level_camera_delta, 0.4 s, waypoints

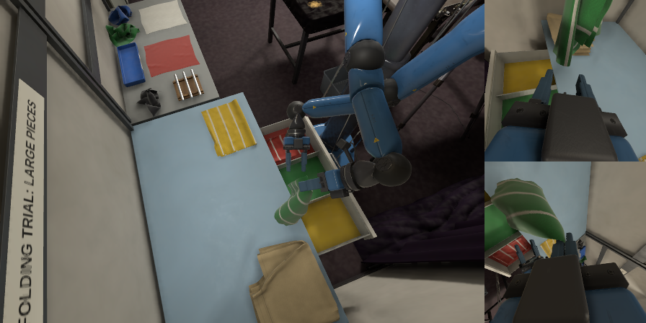R 158 642 205, -67 74 7, -72 -63 -28, 6. L 179 838 340, -1 46 -89, -100 0 2, 48. Base. Camera 1826, -4 91 41, 100 4 0

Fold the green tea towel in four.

R506500498499500500494 L494482479494488500500 B500500500
